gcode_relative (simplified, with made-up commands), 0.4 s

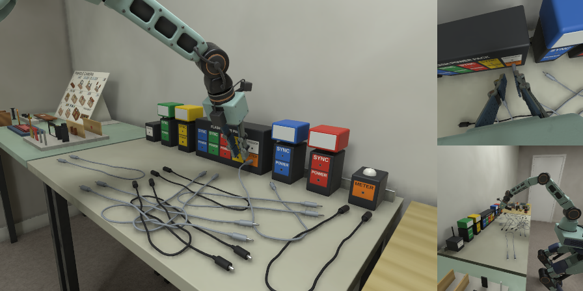R 728 -86 78, 48 6 -88, 12 -99 0, 22. Base. Camera 115 -564 312, 71 65 -27, 68 -74 2

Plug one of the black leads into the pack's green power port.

G91 G1 X-32.9 Y43.6 Z2.3 A-0.1 B0.5 C21.9 S21.8
